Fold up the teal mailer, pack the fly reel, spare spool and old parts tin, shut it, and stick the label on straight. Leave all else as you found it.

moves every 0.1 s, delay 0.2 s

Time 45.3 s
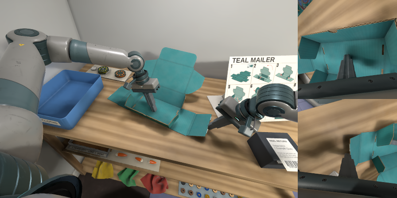C545 R562622333472591530431459559000e650559260 L507631361533593484418537545000e407547354 E524544

R470490518505490513500
R470495518509489511500
R485504508510489506500
R503514496507490499500e499509500
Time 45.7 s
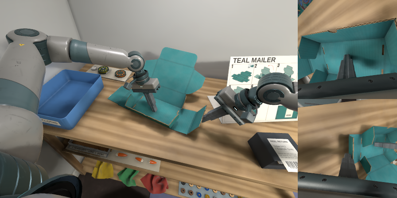C545 R554618338456586527433449553000e649562262 L507631360533593483418537545000e407547354 E524544

R515528489500493492500e497501505
R516539488495496486500
R509541493491498483500
R502536499490500482500
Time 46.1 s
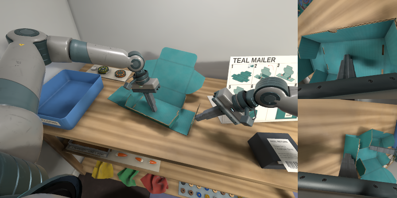C545 R553622338454584527427446543000e649564262 L507631360533593483418537545000e407547354 E524544

R494524504492500486500
R488511507
R487499508500500499500
R487491508504500505500
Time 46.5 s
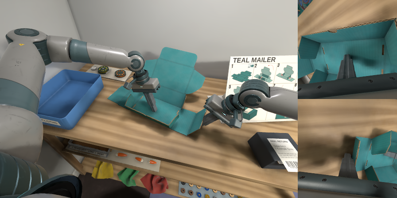C545 R554631338468593518419464546000e642562272 L507631360533593483418537544000e407547354 E524544

R487484508507500511500
R485478509509501515500
R481478512510501517500
R476479514510500518500
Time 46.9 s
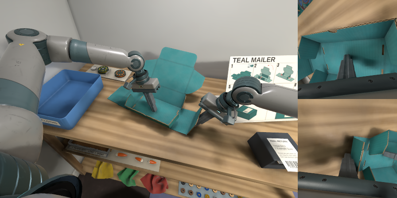C545 R550629340465591521421459545000e643564271 L507631361532593484418536544000e407547354 E524544

R474483515510500517500e498513500
R477485514508500514500e496513503
R475486515507500511500e491509511
R472488516505500509500e483510520
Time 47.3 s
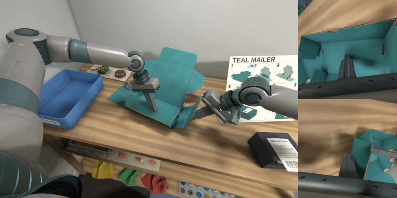C545 R544622343450581529429442540000e645568268 L508631360533593483418537544000e407547354 E524544

R476493514e483506521
R485497509e488502516
Re492499511
hold
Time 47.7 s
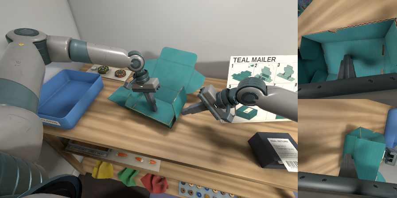C545 R536618348443575533435434537000e642570271 L508631360533593483418537544000e407547354 E524544

hold
hold
R513502492499501498500
R525504484498501495500
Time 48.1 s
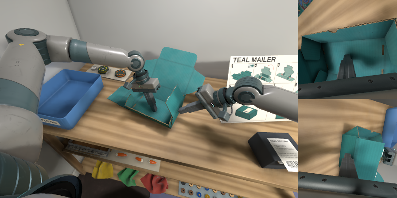C545 R535618348442575533435433537000e642569271 L507631360533593483418537544000e407547354 E524544

R533511480496500493500
R531517480496500493500 L502508496
R522516487496500495500 L502498496
R512511492498500497500 L501484497499498501518
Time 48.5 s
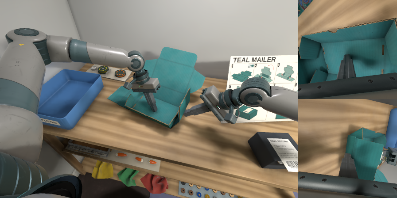C545 R543620344447579531432438539000e645568267 L507631360533593483418537544000e407547354 E524544

L501461502497488506500e498477497
L496441509496475512516e503460496
L493433515496464515500e506452495
L488441517496457516527e504455493
